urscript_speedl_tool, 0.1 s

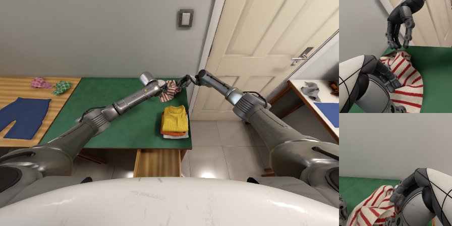R 83 623 678, -76 64 -11, -13 0 99, 29, tips 15 28 134, 25 73 135, 7 74 135, -11 74 131. L -50 633 596, 1 100 2, -54 2 -84, 35, tips 14 -25 134, 25 -77 135, 7 -76 136, -11 -77 131. Base. Head 0 56. Camera 1497, 0 83 55, 100 0 0

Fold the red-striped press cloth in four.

speedl(in_tool([-0.001, 0.005, 0.031, 0.00, 0.00, 0.00]), a=5) # right
rq_move(182) # right
set_thumb([0.000, 0.000, 0.000]) # right
set_index([0.000, 0.000, 0.000]) # right
set_middle([0.000, 0.000, 0.000]) # right
set_ring([0.000, 0.000, 0.000]) # right
speedl(in_tool([0.003, -0.002, 0.020, 0.00, 0.00, 0.00]), a=5) # left
rq_move(169) # left
set_thumb([0.000, 0.000, 0.000]) # left
set_index([0.000, 0.000, 0.000]) # left
set_middle([0.000, 0.000, 0.000]) # left
set_ring([0.000, 0.000, 0.000]) # left
set_base([0.000, 0.000, 0.00])
set_head([0.00, 0.00])
